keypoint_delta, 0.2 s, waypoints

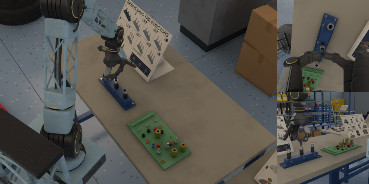R -113 1304 1288, 1 100 1, 64 -2 76, 3, tips 0 -15 158, 30 115 165, 0 11 160, -30 115 165. Camera 1434, 0 74 67, 100 0 0

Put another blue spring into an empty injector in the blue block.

R500506499505500506499500499t500503498i500500500m500496498r500500500
